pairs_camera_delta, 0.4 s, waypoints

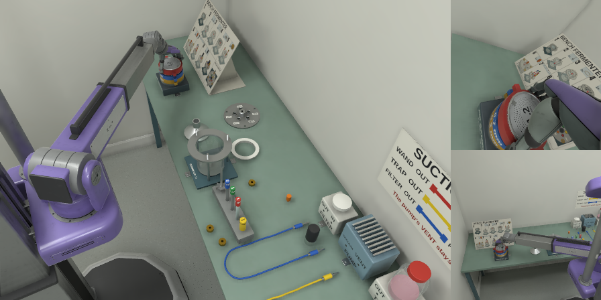R -264 -401 1815, -1 66 75, 47 -66 59, 93, tips 15 -13 121, 21 108 117, 4 108 121, -12 109 118, -29 101 99. Base. Camera 2017, 0 -66 -75

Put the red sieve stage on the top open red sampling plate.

position x=+0 y=+7 z=+8 rotation rx=+0.1 ry=+0.0 rz=+0.0 grip=-2 thumb thumb_x=-2 thumb_y=+14 thumb_z=+2 index index_x=-1 index_y=-10 index_z=+3 middle middle_x=+0 middle_y=-6 middle_z=+1 ring ring_x=+0 ring_y=-6 ring_z=+2 little little_x=+0 little_y=+0 little_z=+1 | base forward=+0 left=+0 turn_left=+0.0
